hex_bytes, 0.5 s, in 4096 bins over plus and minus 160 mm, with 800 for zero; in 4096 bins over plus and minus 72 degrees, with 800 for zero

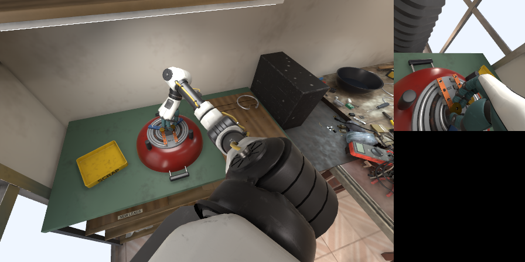R -116 588 504, -1 100 0, -59 -1 -81, 16, tips 16 31 124, 24 62 125, 6 61 125, -10 43 56, -22 42 51. Base. Head -51 51. Camera 732, 0 78 63, 100 0 0

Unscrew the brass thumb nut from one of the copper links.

7F67F77DD8077F89A8CB17FA70D84181A8908257FD85981A800800800800800800800800800800800
